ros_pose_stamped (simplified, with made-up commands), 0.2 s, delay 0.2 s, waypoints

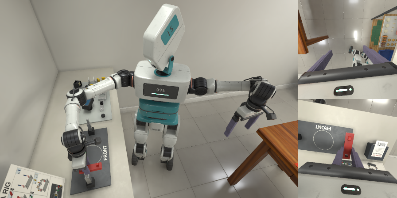R 558 -311 206, -1 0 -100, 93 37 0, 29. L 316 415 349, 0 0 -100, 48 -88 0, 128. Base. Camera 868 -1 989, -74 -7 -67, -13 99 4
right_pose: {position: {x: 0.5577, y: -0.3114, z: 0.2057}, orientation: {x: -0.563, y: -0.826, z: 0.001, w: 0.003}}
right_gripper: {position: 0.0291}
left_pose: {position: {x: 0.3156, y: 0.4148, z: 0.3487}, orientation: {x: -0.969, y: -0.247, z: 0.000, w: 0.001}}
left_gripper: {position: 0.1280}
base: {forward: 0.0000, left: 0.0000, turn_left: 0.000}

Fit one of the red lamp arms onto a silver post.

right_pose: {position: {x: 0.5555, y: -0.3097, z: 0.1883}, orientation: {x: -0.563, y: -0.827, z: 0.000, w: 0.001}}
right_gripper: {position: 0.0000}
left_pose: {position: {x: 0.3158, y: 0.4150, z: 0.3486}, orientation: {x: -0.969, y: -0.247, z: 0.000, w: 0.001}}
base: {forward: 0.0001, left: -0.0001, turn_left: 0.000}
